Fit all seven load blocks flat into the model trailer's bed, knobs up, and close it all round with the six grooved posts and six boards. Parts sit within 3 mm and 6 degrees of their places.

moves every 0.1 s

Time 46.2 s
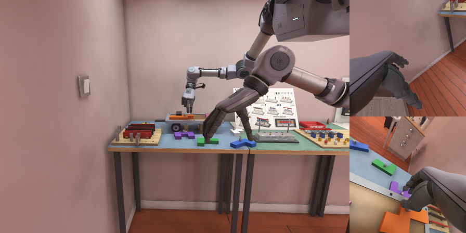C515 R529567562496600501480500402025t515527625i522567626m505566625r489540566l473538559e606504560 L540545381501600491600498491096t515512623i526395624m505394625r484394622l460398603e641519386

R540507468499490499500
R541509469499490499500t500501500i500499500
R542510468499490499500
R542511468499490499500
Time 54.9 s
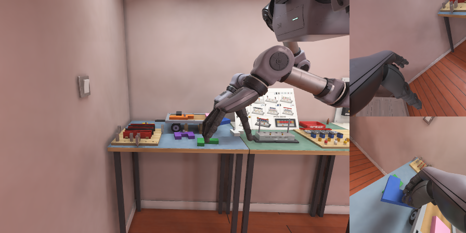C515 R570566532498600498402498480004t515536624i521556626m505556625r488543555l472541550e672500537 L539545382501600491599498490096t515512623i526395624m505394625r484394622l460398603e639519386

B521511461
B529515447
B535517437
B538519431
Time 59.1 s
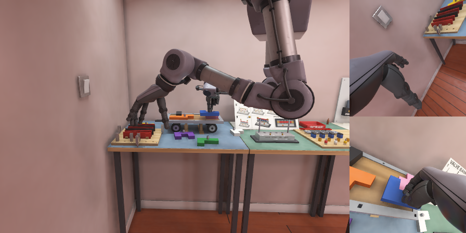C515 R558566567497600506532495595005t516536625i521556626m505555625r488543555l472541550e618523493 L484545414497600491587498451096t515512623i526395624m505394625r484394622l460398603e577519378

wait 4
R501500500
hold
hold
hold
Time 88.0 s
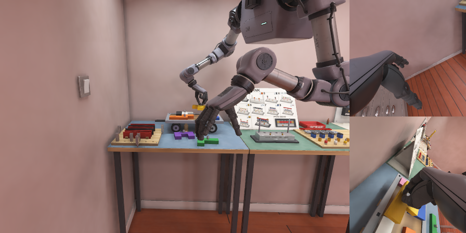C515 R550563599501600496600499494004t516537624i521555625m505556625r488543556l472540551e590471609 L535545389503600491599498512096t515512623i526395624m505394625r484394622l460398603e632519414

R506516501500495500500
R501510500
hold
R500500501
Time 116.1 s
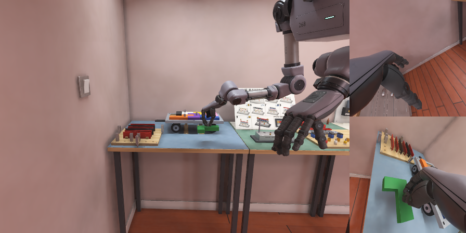C515 R550575521500600500419500559004t515538624i521559625m505556625r488543556l472540552e651521507 L579545364503600491599498512096t515512623i526395624m505394625r484394622l460398603e677519389

hold
hold
hold
R499495500
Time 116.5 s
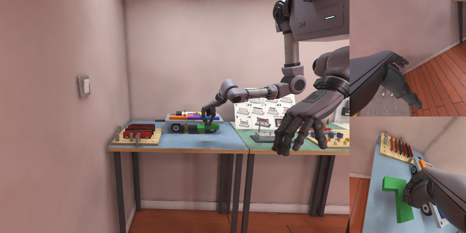C515 R550574521500600500419500559004t515538624i521559625m505556625r488543556l472540551e651521507 L579545364503600491599498512096t515512623i526395624m505394625r484394622l460398603e677519389

R499491500
R500490500
R500492500
R500495500
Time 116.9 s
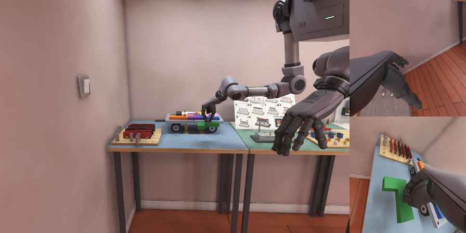C515 R549570521500600501419500559004t515538624i521559625m505556625r488543556l472540551e651521507 L579545364503600491599498512096t515512623i526395624m505394625r484394622l460398603e677519389

hold
hold
hold
B504498500
B514492500
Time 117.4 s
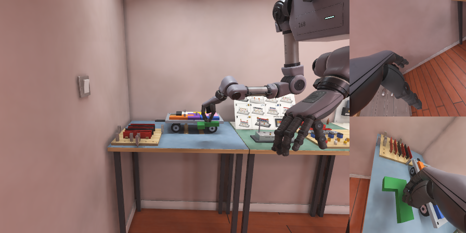C515 R549570521500600500419500559004t515538624i521559625m505556625r488543556l472540551e651521507 L579545364503600491599498512096t515512623i526395624m505394625r484394622l460398603e676519390

B527484500
B539478501
B546474501
B549472500
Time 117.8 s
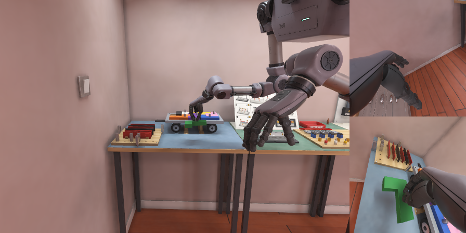C515 R530570528500600501419500559004t515538624i521559625m505556625r488543556l472540551e634521513 L560545371503600491599498512096t515512623i526395624m505394625r484394622l460398603e660519396

B544474500
B536479500
B524486500
Rt501518493i499487495 B509495500
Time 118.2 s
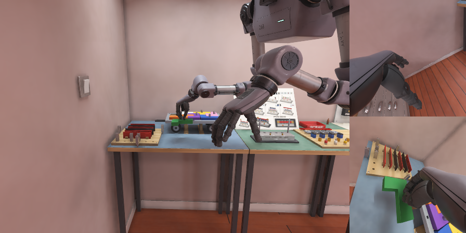C515 R514570534500600501419500559004t515538624i521559625m505556625r488543556l472540551e617521520 L544545377503600491599498512096t515512623i526395624m505394625r484394622l460398603e643519402

hold
hold
hold
hold
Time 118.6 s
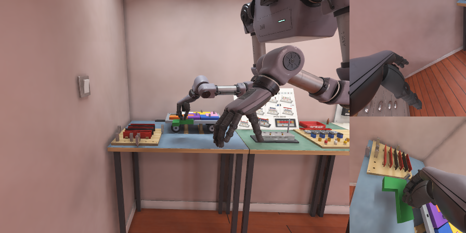C515 R516570534500600501419500559004t515538624i521559625m505556625r488543556l472540551e617521520 L546545377503600491599498512096t515512623i526395624m505394625r484394622l460398603e643519402

hold
hold
R500492501500499500500
R499485504500497500500
R497480511500492500500
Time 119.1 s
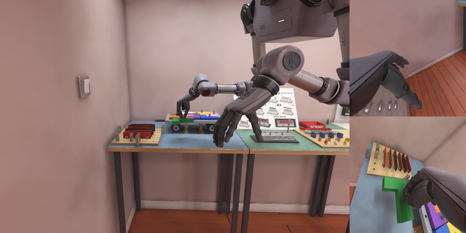C515 R515567534500600500418500557004t515538624i521559625m505556625r488543556l472540551e617521521 L546545377503600491599498512096t515512623i526395624m505394625r484394622l460398603e643519402

R495479519500486500500
R493483526500480501500
R492488530500476501500
R492492531500475501500
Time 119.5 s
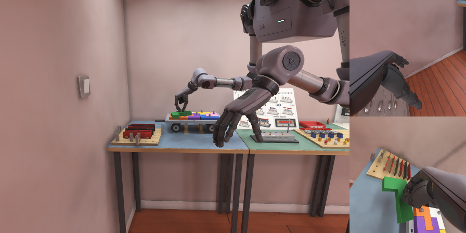C515 R513560544499600501406499533004t515538624i521559625m505556625r488543556l472540551e617517545 L546545377503600491599498512096t515512623i526395624m505394625r484394622l460398603e643519402

R492495531500474501500
R492497532499474501500
R492498532499475501500
R491498533499475501500
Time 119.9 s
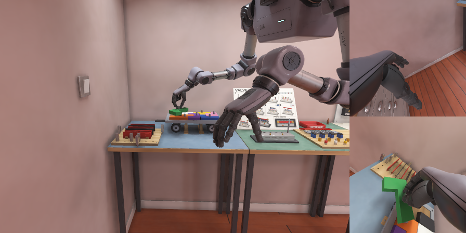C515 R509559558498600500400498495004t515538624i521559625m505556625r488543556l472540551e613498577 L546545377503600491599498512096t515512623i526395624m505394625r484394622l460398603e643519402

R491498533499474500500
R492497532499475500500
R492497531499476501500
R492498531500477501500
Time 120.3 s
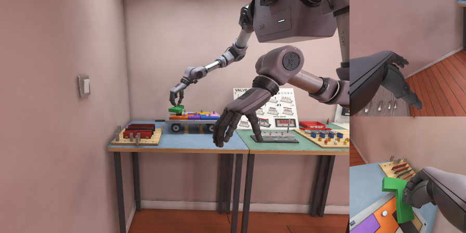C515 R506558571498600498409498459004t515538624i521559625m505556625r488543556l472540551e602476595 L546545377503600491599498512096t515512623i526395624m505394625r484394622l460398603e643519402

R491498531500478501500
R491500531500478500500
R491502530499476500500
R492508526498477500500
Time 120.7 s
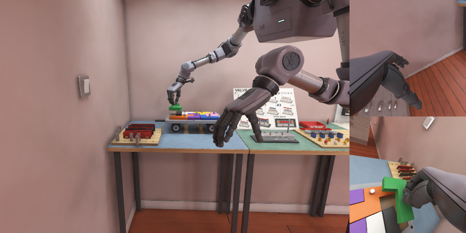C515 R502558585498600498428497431004t515538624i521559625m505556625r488543556l472540551e591474595 L546545377503600491599498512096t515512623i526395624m505394625r484394622l460398603e643519402

R493515522499481501500
R496519514499487500500
R499518507500493499500
R500513502
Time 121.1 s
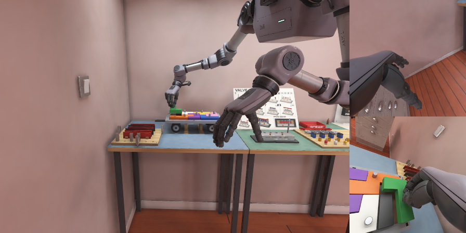C515 R500565591498600495444495418004t515538624i521559625m505556625r488543556l472540551e581486587 L545545377503600491599498512096t515512623i526395624m505394625r484394622l460398603e643519402

R500506500501499500500
hold
hold
hold
hold
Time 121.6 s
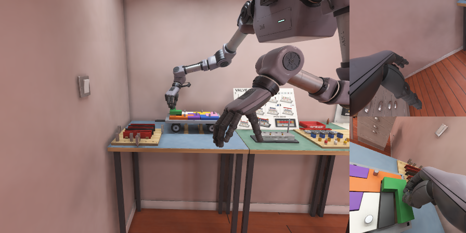C515 R500567591498600496444496417004t515538624i521559625m505556625r488543556l472540551e580487586 L546545377503600491599498512096t515512623i526395624m505394625r484394622l460398603e643519402

hold
R501499500
hold
R501500500
Rt502517494i499486495
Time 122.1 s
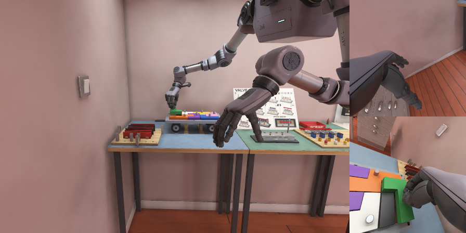C515 R501567591498600496444496417004t515538624i521559625m505556625r488543556l472540551e580487586 L546545377503600491599498512096t515512623i526395624m505394625r484394622l460398603e643519402

hold
R500499500
R500499500499500500500
R500500501498501500500
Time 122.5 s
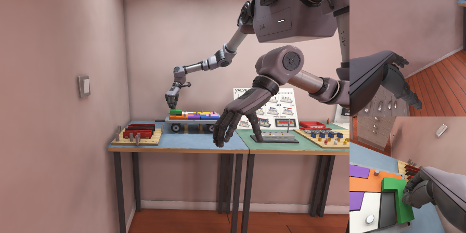C515 R501566591498600496444495417004t515537624i521558625m505556625r488543556l472540551e580487586 L546545377503600491599498512096t515512623i526395624m505394625r484394622l460398603e643519402

hold
R499501501498501500500
R499503500
R500505500
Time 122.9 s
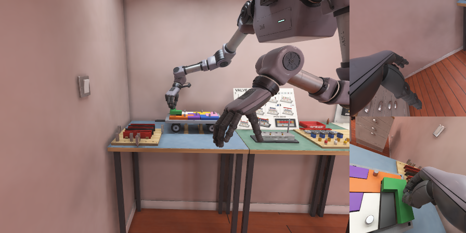C515 R501567591498600493443493418004t515537624i521558625m505556625r488543556l472540551e579487585 L545545377503600491599498512096t515512623i526395624m505394625r484394622l460398603e643519402

R500506500
R500506500
R500508500
R500511500
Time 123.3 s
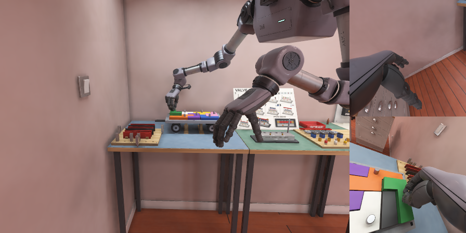C515 R501570591498600493443493418004t515537624i521558625m505556625r488543556l472540551e578489583 L546545377503600491599498512096t515512623i526395624m505394625r484394622l460398603e643519402

R500511500
R500508500
R500504500
hold
